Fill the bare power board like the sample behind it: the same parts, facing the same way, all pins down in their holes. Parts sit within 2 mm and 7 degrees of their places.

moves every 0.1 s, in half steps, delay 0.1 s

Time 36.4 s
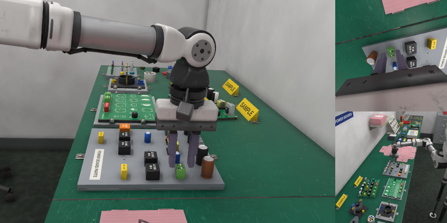C520 R514579392500600500401500487027e428511364

R500524500
R500516500
hold
hold
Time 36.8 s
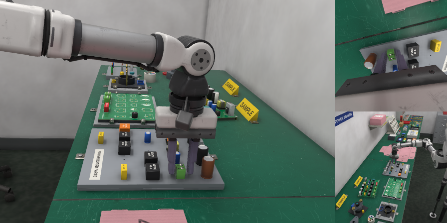C520 R514583392500600499401500487027e428513364

R501500502500500500473
hold
hold
hold
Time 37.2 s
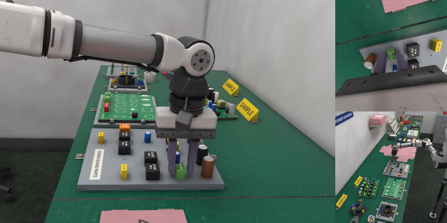C520 R514583393500600499401500487023e428513364

hold
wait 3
R498484501
R496468506
R487446525
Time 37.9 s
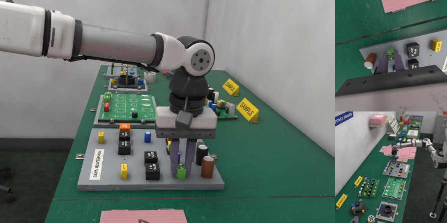C520 R514582393500600499401500487017e428513364

R478438549
R464450579e496474501
R453474597
R447492609
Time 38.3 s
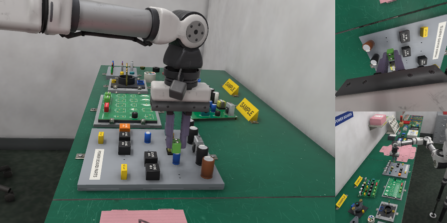C520 R509571402500600499401500487017e427507364

R446498614
R446500614
R446500612
R448500613
